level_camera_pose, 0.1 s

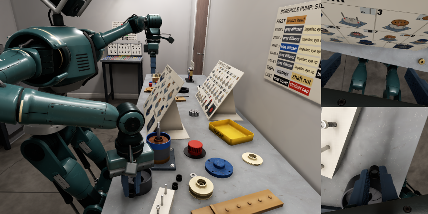R -72 397 403, -1 100 0, -92 -1 -40, 18. L -32 176 948, 0 100 0, 1 0 -100, 110. Base. Camera 457, 1 37 93, 100 -1 0
R482599351499600500408499460018 L492544487500600500501500400110 B500500500

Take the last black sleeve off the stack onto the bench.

R482606350499600500408499460013
